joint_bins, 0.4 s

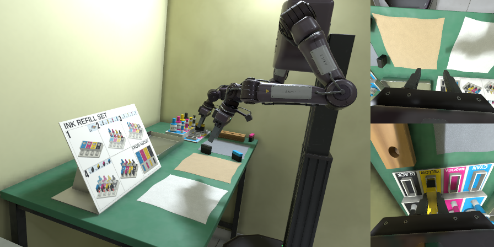R joints 5 13 2 74 -23 -59 24, 525 -306 66, 31 -2 -95, 7 100 0, 19. L joints -39 14 10 127 -40 -62 39, 319 252 171, 34 -3 -94, 8 100 0, 55. Torso joints 945. Base. Camera 106 1344 499, 29 -93 -25, -94 -32 9

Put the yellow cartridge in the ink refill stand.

131 128 126 122 130 131 126 32 128 128 128 128 128 128 128 126 128 128 128 128
